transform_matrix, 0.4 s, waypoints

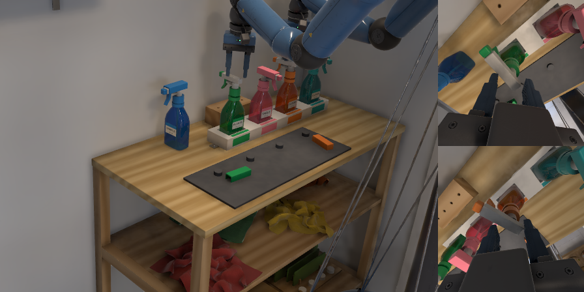R 585 -194 234, 0 0 -100, -53 -85 0, 42. L 588 85 234, 0 0 -100, -77 -64 0, 42. Base. Camera -515 1377 828, 59 -67 -45, -72 -69 7
right matrix: 0.851 -0.526 -0.004 0.585 -0.526 -0.851 -0.001 -0.194 -0.002 0.003 -1.000 0.234; gripper: 0.042
left matrix: 0.640 -0.769 0.002 0.588 -0.769 -0.640 0.000 0.085 0.001 -0.001 -1.000 0.234; gripper: 0.042
base: 0.000 0.000 0.000

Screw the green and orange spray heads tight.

right matrix: 0.922 0.388 -0.002 0.584 0.388 -0.922 -0.003 -0.194 -0.003 0.002 -1.000 0.235
left matrix: 0.894 -0.447 0.002 0.588 -0.447 -0.894 0.001 0.085 0.001 -0.001 -1.000 0.234
